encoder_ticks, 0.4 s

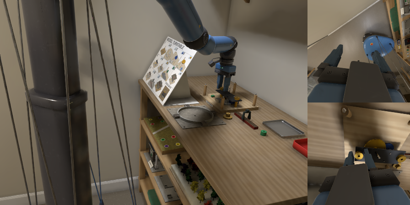R joints 17 40 45 0 -85 16, 632 -383 928, 0 -1 -100, -55 -84 0, 33. L joints 38 -3 116 0 -114 -38, 338 416 974, 0 0 -100, 0 -100 0, 94. Torso joints 802. Base. Camera -678 -551 1367, 85 36 -39, 40 -92 4
2239,2505,2563,2045,1079,2233,33,2479,2019,3373,2047,752,1617,94,802,0,0,2048

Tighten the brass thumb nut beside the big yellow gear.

2239,2508,2558,2046,1077,1658,33,2479,2019,3373,2047,752,1616,94,802,0,0,2048
